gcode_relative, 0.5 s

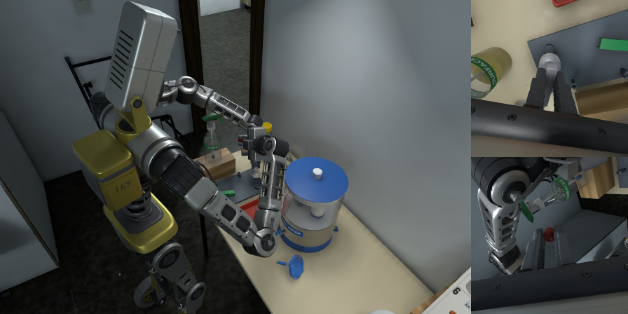R 388 -83 348, 10 88 -46, -32 -41 -86, 15. L 490 -61 141, 2 -7 -100, -73 68 -7, 13. Base. Camera -265 -782 1151, 49 55 -68, 74 -67 -1

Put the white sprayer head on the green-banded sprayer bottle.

T1 G91 G1 X0.0 Y0.0 Z0.0 A0.0 B0.0 C0.0 S8.6
T2 G91 G1 X-7.3 Y18.3 Z31.1 A-2.7 B-6.2 C-39.9 S8.0
